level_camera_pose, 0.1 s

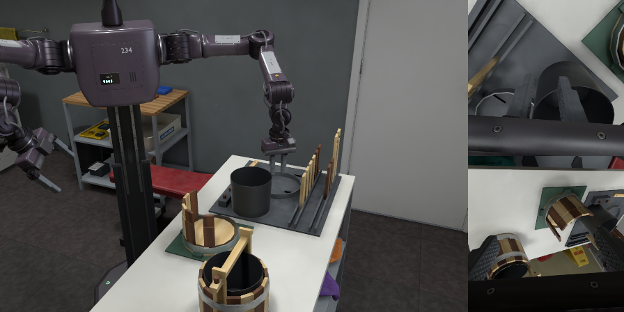R -475 562 1034, 47 82 32, 7 -40 91, 110. L 146 731 1336, 0 100 -1, -97 0 -25, 27. Base. Camera 1778, -1 45 89, 100 1 0
R381641508547582532507460591110 L536683584500600499403500475027 B500500500

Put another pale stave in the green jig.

L549684594500600500400500503027
